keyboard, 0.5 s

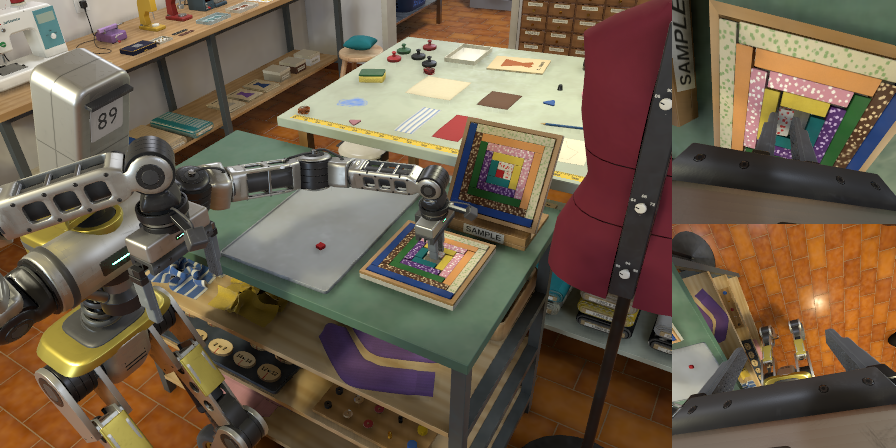R -267 558 678, 0 100 0, -57 0 -82, 110. L 174 890 1168, 7 99 10, -56 12 -82, 18. Base. Camera 927, -4 56 83, 100 8 0

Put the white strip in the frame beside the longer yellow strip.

L> f1 z11
